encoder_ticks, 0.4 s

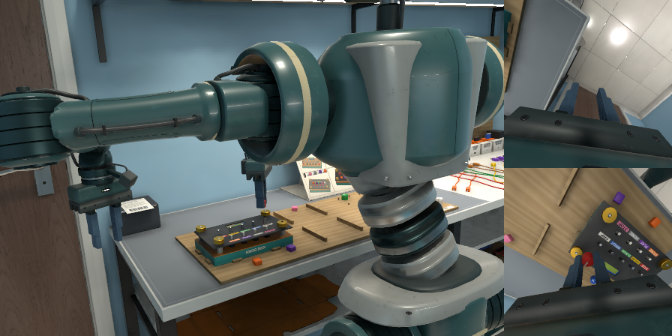R joints 74 8 -85 89 -106 92 31, 419 37 104, 0 0 -100, -76 65 0, 20. L joints 94 88 -105 112 86 -80 -138, 358 435 124, -1 0 -100, -31 95 0, 35. Torso joints 415. Base. Camera -488 539 448, 86 -45 -24, -48 -88 -6
2891,2142,1077,3062,845,3097,2398,20,3116,3046,855,3320,3027,1137,480,35,415,0,0,2048

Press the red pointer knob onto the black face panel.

2902,1926,1069,2881,841,3094,2436,0,3116,3047,855,3319,3028,1138,480,35,415,0,0,2048
